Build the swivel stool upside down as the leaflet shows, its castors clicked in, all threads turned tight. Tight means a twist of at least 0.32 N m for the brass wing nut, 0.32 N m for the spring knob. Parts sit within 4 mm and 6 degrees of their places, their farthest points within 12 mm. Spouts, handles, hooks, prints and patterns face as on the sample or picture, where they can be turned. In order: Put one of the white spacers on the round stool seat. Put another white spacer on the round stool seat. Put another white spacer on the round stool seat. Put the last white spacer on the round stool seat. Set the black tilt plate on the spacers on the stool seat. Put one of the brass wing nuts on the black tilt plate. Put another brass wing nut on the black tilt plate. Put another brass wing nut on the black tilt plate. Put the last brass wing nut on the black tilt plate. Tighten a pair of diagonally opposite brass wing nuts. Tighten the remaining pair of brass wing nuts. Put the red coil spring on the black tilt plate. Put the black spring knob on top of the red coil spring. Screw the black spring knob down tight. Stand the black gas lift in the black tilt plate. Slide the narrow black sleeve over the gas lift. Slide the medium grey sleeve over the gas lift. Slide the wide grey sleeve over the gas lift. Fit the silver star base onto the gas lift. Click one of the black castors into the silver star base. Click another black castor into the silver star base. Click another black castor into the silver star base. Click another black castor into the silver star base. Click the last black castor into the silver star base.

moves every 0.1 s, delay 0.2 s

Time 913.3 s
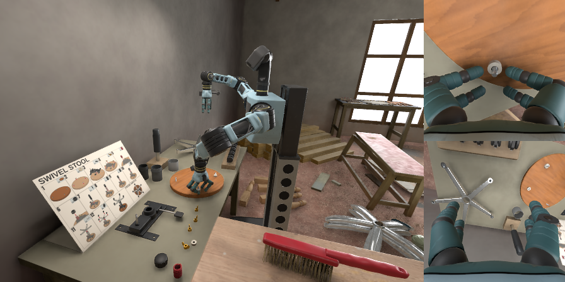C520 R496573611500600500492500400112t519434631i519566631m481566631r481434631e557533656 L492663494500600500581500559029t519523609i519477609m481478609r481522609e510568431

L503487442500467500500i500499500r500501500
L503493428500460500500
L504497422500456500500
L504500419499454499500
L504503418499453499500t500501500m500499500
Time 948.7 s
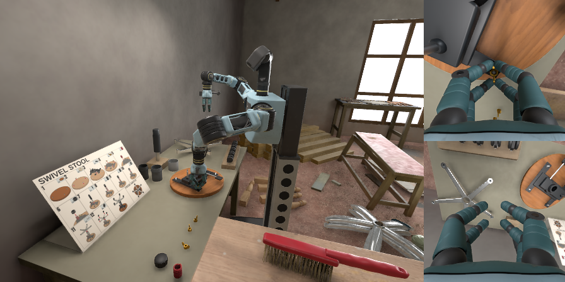C520 R497573611500600500492500400020t519482631i519518631m481518631r481482631e557533656 L489655497500600500599500489000t518506631i519491631m481493630r481507630e506558435

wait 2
Lt500495498i500509496m500507496r500493496
Lt500499500i500499500m500499500r500499500
Lt500502500i500498500m500498500r500502500
Lt500504500i500496500m500496500r500504500
Lt500510500i500493500m500492500r500508500
Lt500509500r500508501
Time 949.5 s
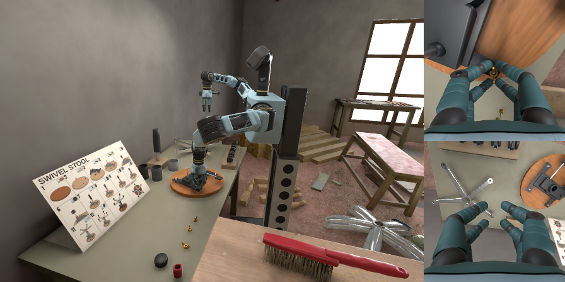C520 R497573611500600500492500400020t519482631i519518631m481518631r481482631e557533656 L489655498500600500599500486002t518508631i519489631m481490630r481509631e506558436

L501500499t500506500i500497500m500496501r500505501
hold
L501496499
L501490500
L501482497500494500500t500499500
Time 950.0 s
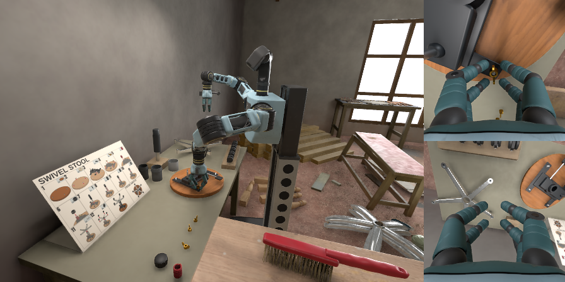C520 R497573611500600500492500400020t519482631i519518631m481518631r481482631e557533656 L489655498500600500599500486017t518517631i519484631m481484631r481516631e506558436

L501477492500485500500
L501477482500470500500t501500500i500499500m500499500
L501482471500454500500t500501500
L501489463500441500500r500501500
R501499499 L501495458500434500500
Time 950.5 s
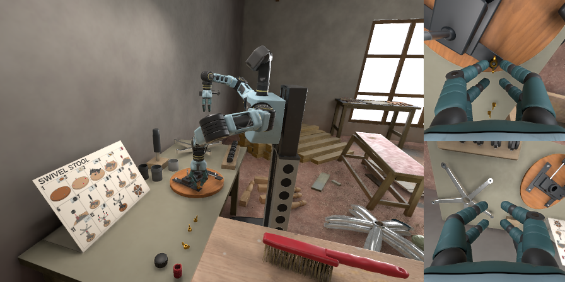C520 R497573611500600500492500400020t519482631i519518631m481518631r481482631e557533656 L489648495500600500600500506017t519516631i519483631m481483631r481516631e508556432

L502499456500432499500e533502471
L502501455500431499500e534502474
L501502455499431500500t500501500m500499500e536506476
L501504456499431500500e536509478
L501506456499431500500
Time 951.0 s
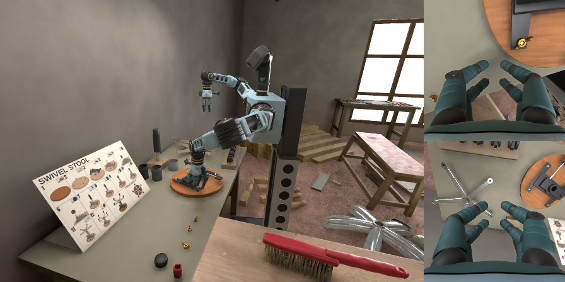C520 R497573611500600500492500400020t519482631i519518631m481518631r481482631e557533656 L489646478500600501558499582018t518517631i519483632m481483631r481517631e521556419

L502507455499431500500
L502509456499432500500i500499500r500501500
L502510456499432500500
L501512458499433500500t500501500m500499500
L501513460500435500500
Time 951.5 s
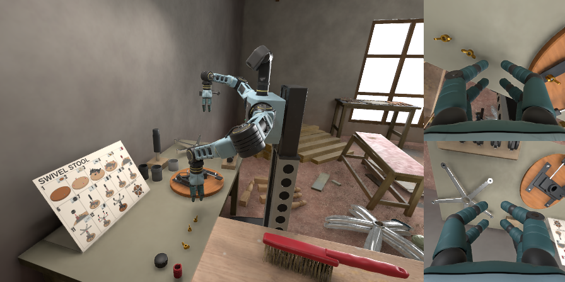C520 R497573611500600500492500400020t519482631i519518631m481518631r481482631e557533656 L489649461500600500467500594020t518518631i519482632m481482631r481518631e535559412

L501513466500443500500
L502510474499456500500
L501508484499471500500
L502507493
L502507499
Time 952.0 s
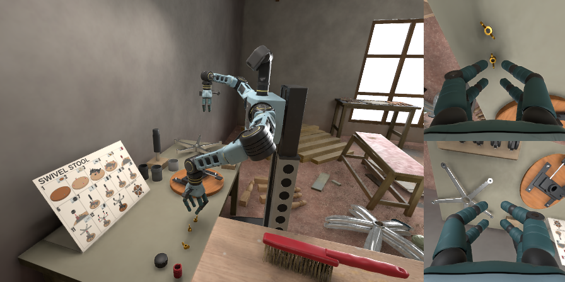C520 R497573611500600500492500400020t519482631i519518631m481518631r481482631e557533656 L489654447500600500410500543021t518519631i519482632m481481631r481518631e543560409

L502506502500498500500
L501505502
hold
L501501501
hold
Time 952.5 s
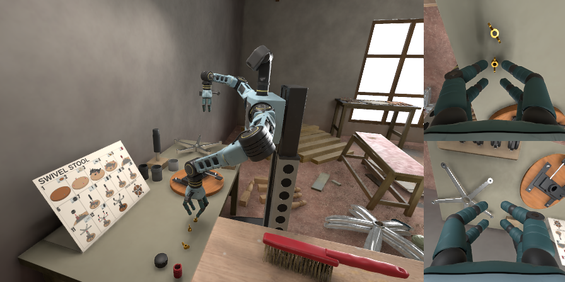C520 R497573611500600500492500400020t519482631i519518631m481518631r481482631e557533656 L489657446500600500406500535021t518519631i519482632m481481631r481518631e542561409

hold
hold
L501504500
L501508500
L501513500500500501500
L500516500
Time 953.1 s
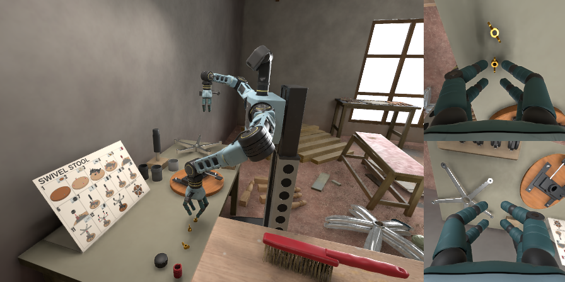C520 R497573611500600500492500400020t519482631i519518631m481518631r481482631e557533656 L489657446501600500406500535021t518519631i519482632m481481631r481518631e542561409

L500516500e488502504
L501514500t500495500i500506500m500506500r500494500
L501511500
L501509500t500495500i500506500m500506500r500494500
L501506500t500495500i500506500m500506500r500494500
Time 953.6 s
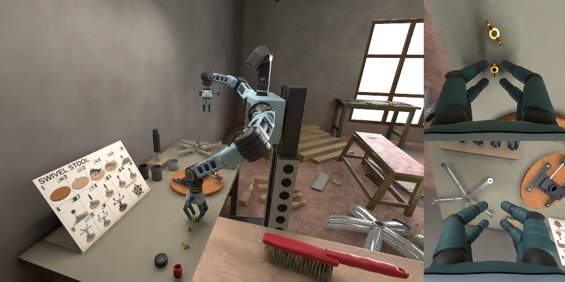C520 R497573611500600500492500400020t519482631i519518631m481518631r481482631e557533656 L489663446500600500406500535016t518517631i519484632m481484631r481516632e539562410

Lt500495500i500506500m500506500r500494500
Lt500495500i500506500m500506500r500494500
Lt500495500i500506500m500506500r500494500
Lt500499500i500502499m500503499r500497499
Lt500496498i500508496m500508496r500492496
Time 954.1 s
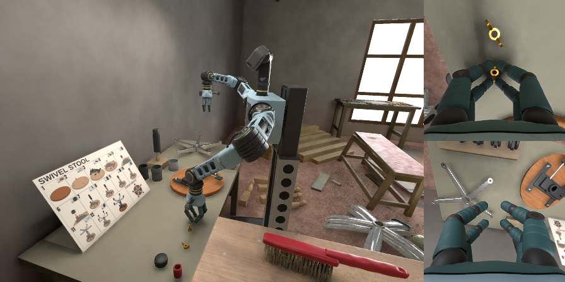C520 R497573611500600500492500400020t519482631i519518631m481518631r481482631e557533656 L489665446500600500406500535001t518509632i519492632m481491632r481508632e538562411

L501497500t500492495i500514492m500514492r500486492
L501492500t500489495i500517491m500518491r500482491
L501486503500498500500t500490495m500517491r500483491
L502482508500495500500
L504478518500491500500
L506476529500488500500
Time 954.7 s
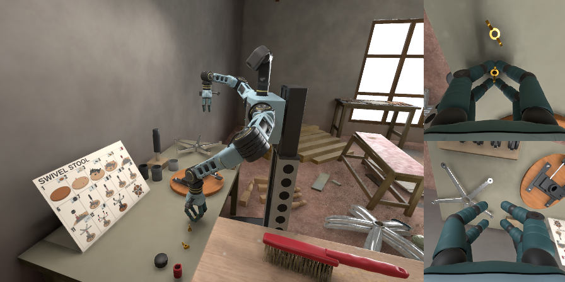C520 R496573611500600500492500400020t519482631i519518631m481518631r481482631e557533656 L489664446500600500406500535000t518508631i519494631m481492631r481507631e539562410

L509474542500484500500
L512473555500479500500
L514472565500476500500
L516474571500474500500e462499517
L517476574500473499500e454499523
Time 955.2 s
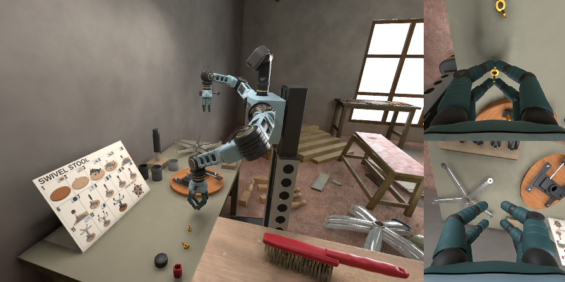C520 R497573611500600500492500400020t519482631i519518631m481518631r481482631e557533656 L492654458499600500402500517000t518508630i519494631m481492631r481507631e538561410

L517479575501473500500e449501531
L517482576501473500500e446504539
L518485576501473500500e446507546
L517487577501473500500e447509553
L517490578501473500500e450512561
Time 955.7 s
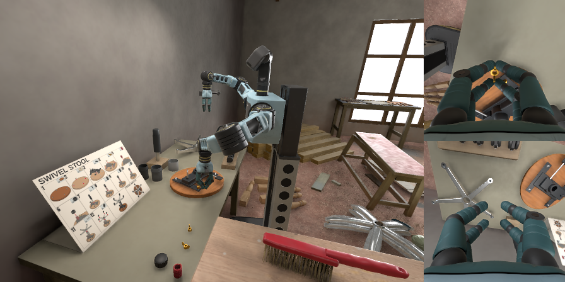C520 R496573611500600500492500400020t519482631i519518631m481518631r481482631e557533656 L498645487499600499402499482000t518508630i519494631m481492631r481507631e521561420

L518493578501473499500e456515566
L518497578501472499500e463518572
L517500575501473500500
L516504569501476500500
L513505557501480500500
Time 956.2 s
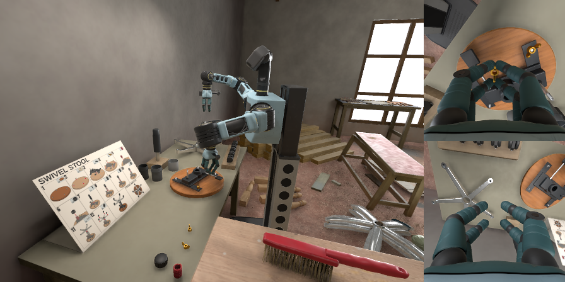C520 R496573611500600500492500400020t519482631i519518631m481518631r481482631e557533656 L505641518500600499415499447000t518508630i519494631m481492631r481507631e501566445

L510505541501485500500
L506505526
L502507513502495500500
L499507506
L498506502
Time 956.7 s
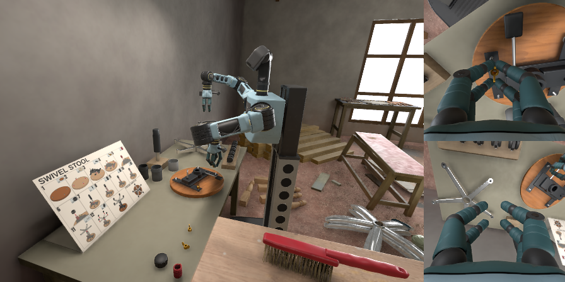C520 R497573612500600500492500400020t519482631i519518631m481518631r481482631e557533656 L510643539500600499431499427000t518508630i519494631m481492631r481507631e496572466

L499505501
hold
L500502500500500501500
hold
hold
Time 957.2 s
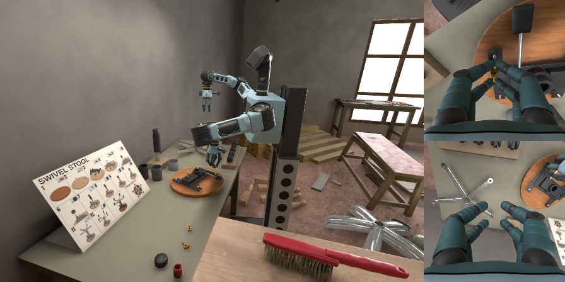C520 R497573612500600500492500400020t519482631i519518631m481518631r481482631e557533656 L510646541501600500433500426000t518508630i519494631m481492631r481507631e496574468

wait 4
L501500498
hold
hold
hold
L503503497
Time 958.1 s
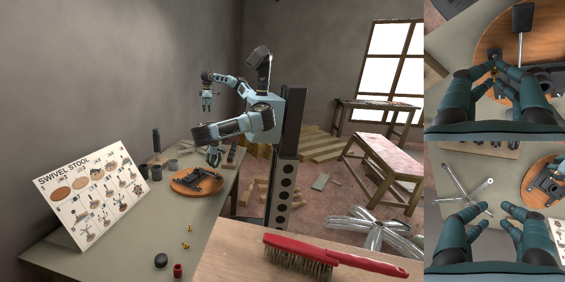C520 R497573612500600500492500400020t519482631i519518631m481518631r481482631e557533656 L510646541500600500433500426000t518508630i519494631m481492631r481507631e496574468

L506507494
L509512492
L510515491
L508515493
L505515496
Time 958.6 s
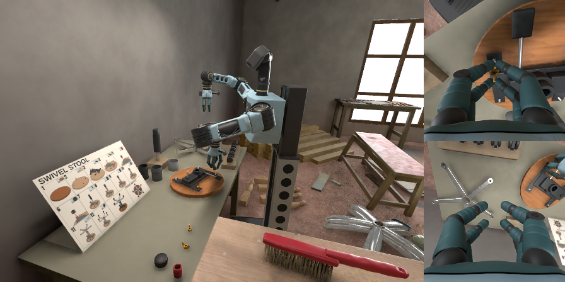C520 R497573612500600500492500400020t519482631i519518631m481518631r481482631e557533656 L511648540500600500433500426000t518508630i519494631m481492631r481507631e497575467

L502513498
L501512499500501500500
L501508499500508500500
L501505499500518500500e498495503
L501502498500535500500e496489505
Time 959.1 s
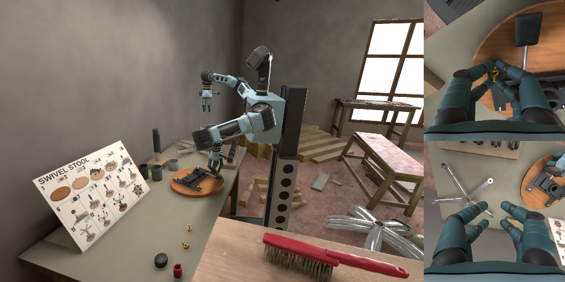C520 R497573612500600500492500400020t519482631i519518631m481518631r481482631e557533656 L512654539500600500432500426000t518508630i519494631m481492631r481507631e498578466

L501501498500552500500
L501501498500564500500
L501501498500569500500
L500501498500571500500
L500501498499572500500e495483510
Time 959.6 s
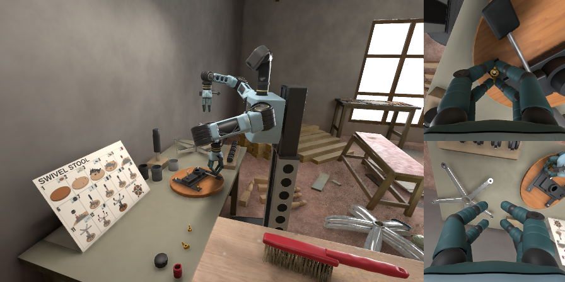C520 R497573612500600500492500400020t519482631i519518631m481518631r481482631e557533656 L513655539500600500403500475000t518508630i519494631m481493631r481507631e497574468

L500501498499572500500
L500501498500572500500
L500501498500572500500
L500501498500573500500e497482510
L500501498500573501500
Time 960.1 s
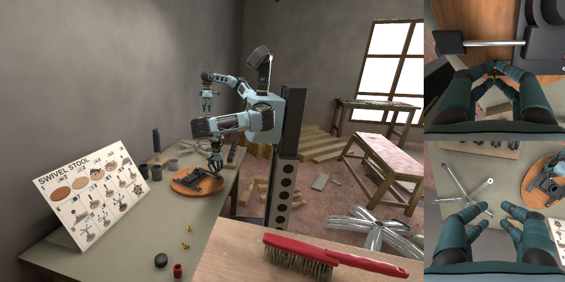C520 R497573612500600500492500400020t519482631i519518631m481518631r481482631e557533656 L513655539500600500425500566000t518508630i519494631m481493631r481507631e495568471

L500501499500572500500
L500501499500572500500
L500501499500569500500
L500501499500551500500
hold
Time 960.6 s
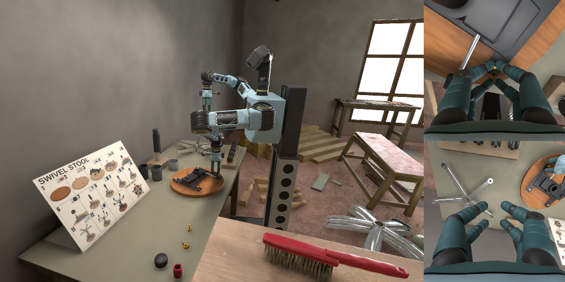C520 R497573611500600500492500400020t519482631i519518631m481518631r481482631e557533656 L513655538500600500513500599000t518508630i519494631m481493631r481507631e494562475

hold
Lt500492497i500515492r500482491
hold
hold
Lt500495498i500508497m500508496r500491496
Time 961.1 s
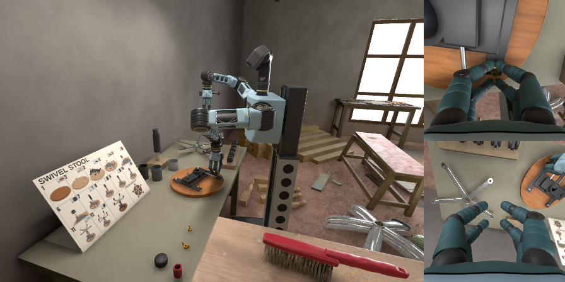C520 R497573611500600500492500400020t519482631i519518631m481518631r481482631e557533656 L513655538500600500546500589000t518508630i519494631m481493631r481507631e494560476

Lt500499500i500500501m500501500r500501500
Lt500502500i500498500m500498500r500502500
Lt500504500i500496500m500496500r500504500
Lt500508500i500491499m500492500r500508500
Lt500507500
Lt500503500
Li500498500m500498500
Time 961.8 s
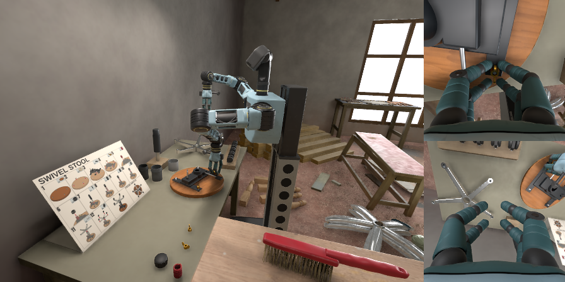C520 R496573612500600500492500400020t519482631i519518631m481518631r481482631e557533656 L512655538500600500546500589011t518515631i519487631m481487631r481513631e494560476

L500495499
L500489499
L499481495501502500500
L498474488501504500500
L494473473500507500500t500501500
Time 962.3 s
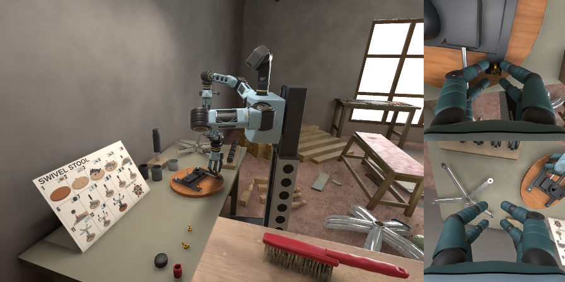C520 R497573612500600500492500400020t519482631i519518631m481518631r481482631e557533656 L512653538500600500546500589016t518516631i519484631m481484631r481517632e494559476

L489478454500510500500e506472454
L485485436500514500500i500499500
L483490425500516500500
L482493420500517500500m500499499e532494417
L482496419499518500500m500499500e544511410
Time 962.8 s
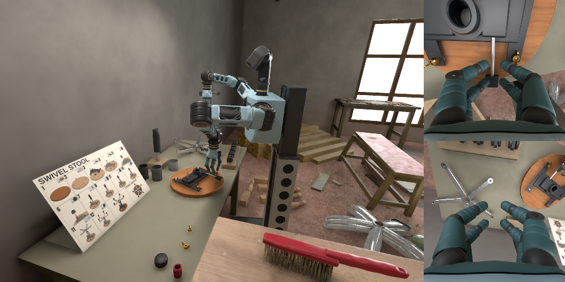C520 R497573612500600500492500400020t519482631i519518631m481518631r481482631e557533656 L508645523500600501557499582017t518517631i519483631m481484631r481517632e495550462

L481499418499518500500t500501500r500501499e557526411
L481502416499518500500e568530417
L481504415498518500500i500499500m500499500r500501500e572524432
L481505414498518500500e572520447
L481507415498518500500e566512460
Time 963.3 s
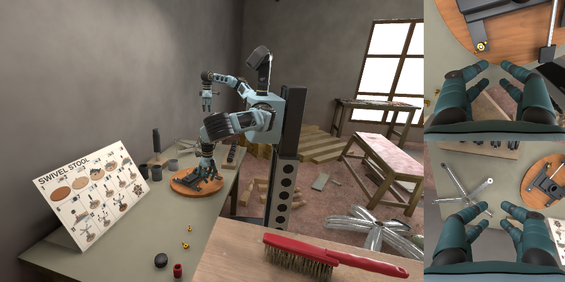C520 R497573611500600500492500400020t519482631i519518631m481518631r481482631e557533656 L499643492500600502575499566019t518518631i519483631m481482631r481517631e512553428

L481509415499518500500e558507471
L481512416499518500500t500501500r500501500
L481515416499518500500
L482518420499517501500
L483519426498516501500
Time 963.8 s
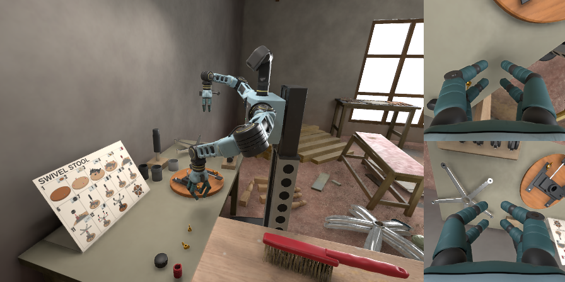C520 R497573611500600500492500400020t519482631i519518631m481518631r481482631e557533656 L491647460501600502589499546020t518518631i519482631m481482631r481518631e538558410

L486519439498514501500i500499500m500499500
L490515455499510500500
L494512471499507500500
L498510483
L500508491
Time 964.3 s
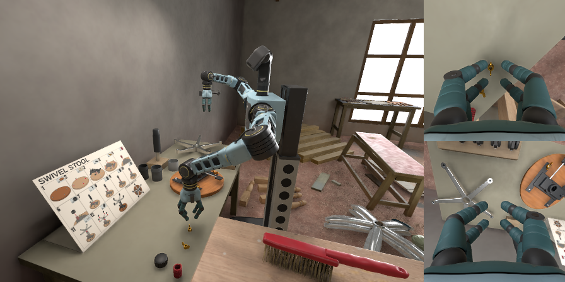C520 R497573611500600500492500400020t519482631i519518631m481518631r481482631e557533656 L485654435500600501596499528021t518519631i519481631m481481631r481519631e545559408

L501507495
L501505498
L501503499
hold
hold
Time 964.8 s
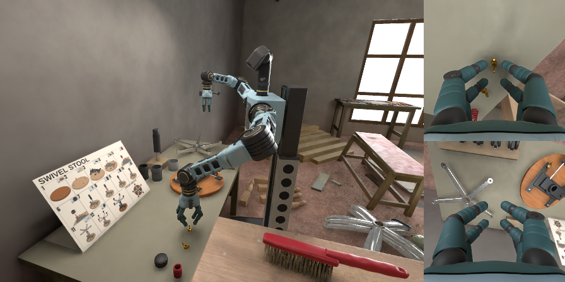C520 R497573611500600500492500400020t519482631i519518631m481518631r481482631e557533656 L484657431500600500597500526022t518519631i519481631m481481631r481519631e544560408

hold
hold
hold
L501499501
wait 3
L501503500
L500507500500501500500
L500513500
L500517500
L501517500
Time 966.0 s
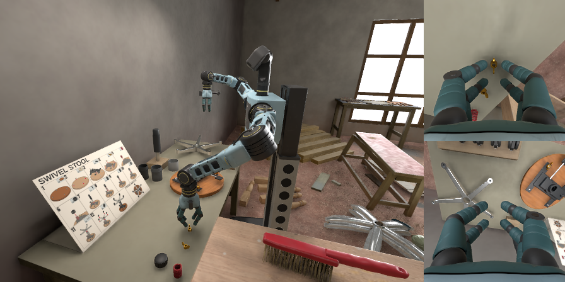C520 R497573611500600500492500400020t519482631i519518631m481518631r481482631e557533656 L484658431500600500597500526022t518519631i519481631m481481631r481519631e543560409

L501514499t500496500i500505500m500505500r500495500
L501511500
L501509500t500496500i500505500m500505500r500495500
Lt500496500i500505500m500505500r500494500
Lt500496500i500505500m500505500r500494500
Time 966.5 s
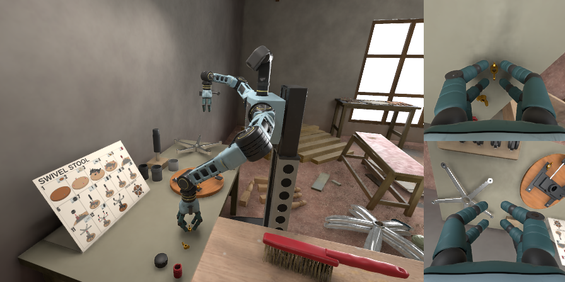C520 R497573611500600500492500400020t519482631i519518631m481518631r481482631e557533656 L484664431501600500597499525016t518516631i519484631m481484631r481516631e540561410

Lt500496500i500505500m500505500r500494500
Lt500496500i500505500m500505500r500494500
Lt500496500i500505500m500505500r500495500
Lt500495500i500505500m500501500r500499500
L501497500t500498499i500504498m500505498r500495498
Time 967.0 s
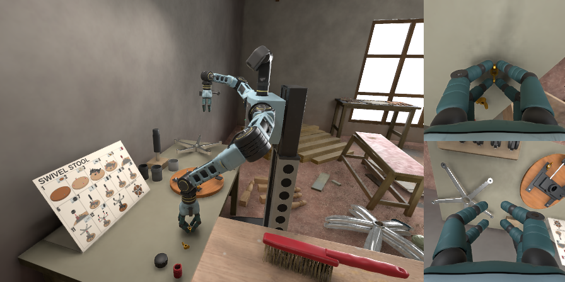C520 R497573611500600500492500400020t519482631i519518631m481518631r481482631e557533656 L484665431500600500597500525003t518510631i519491631m481490631r481508632e539562410

L501493500t500495497i500510495m500511495r500488494
L501486502500498501500t500491495i500516491m500517491r500483491
L501479505500493500500m500517491r500483491
L500474513500485500500
L500470524500478500500
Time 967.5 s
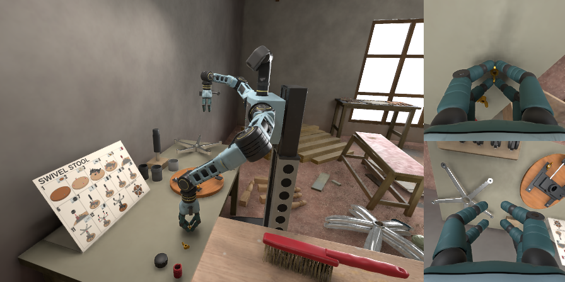C520 R496573611500600500492500400020t519482631i519518631m481518631r481482631e557533656 L484664431500600500597500525000t518508630i519493631m481492631r481507631e540561410

L500468538500470500500
L500466552500463500500
L500466562500457500500
L499467569500453500500
L500470573500452500500
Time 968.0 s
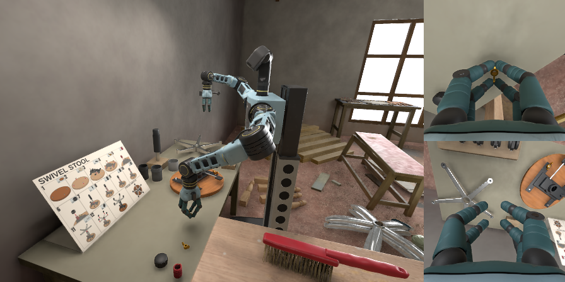C520 R497573611500600500492500400020t519482631i519518631m481518631r481482631e557533656 L484652442500600500585500553000t518508630i519493631m481492631r481507631e542560409

L500473575500451500500e456493519
L500476576500451500500e451495526
L500478577501451500500e448495532
L501481577501451500500e448496537
L501484578501451500500
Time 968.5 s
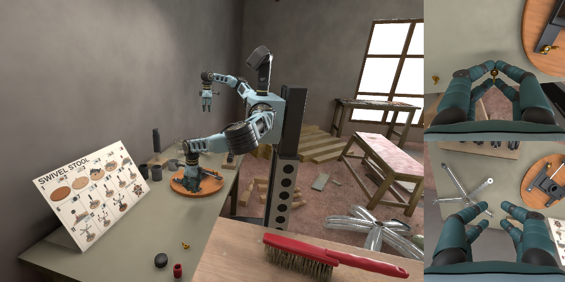C520 R497573611500600500492500400020t519482631i519518631m481518631r481482631e557533656 L484641470500600499535501594000t518508630i519493631m481492631r481507631e528558415

L500486578501451500500
L500489579501451500500
L500492579501451500500
L501495580501451500500
L501498580501451501500
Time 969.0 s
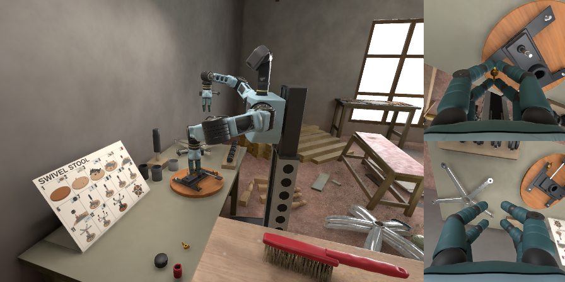C520 R497573611500600500492500400020t519482631i519518631m481518631r481482631e557533656 L484634501500600499470501595000t518508630i519493631m481492631r481507631e508557432

L500502580501451501500e473508573
L500507579501451501500e480510575
L500513578501451501500e488516574
L500517573501453501500e495518573
L500522565501457501500e502522565
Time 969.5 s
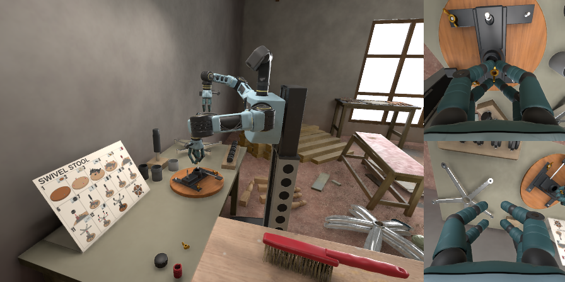C520 R497573611500600500492500400020t519482631i519518631m481518631r481482631e557534656 L484634533500600499417501556000t518508630i519493631m481492631r481507631e495561460

L500521551501464501500e505518553
L500518536501473501500
L500514522501483501500
L500511512
L499509506
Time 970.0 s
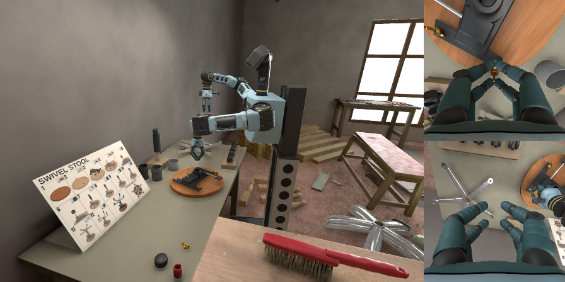C520 R497573612500600500492500400020t519482631i519518631m481518631r481482631e557533656 L484642558500600499400500504000t518508630i519493631m481492631r481507631e496568485

L499507502
L500505501500499500500
hold
hold
hold
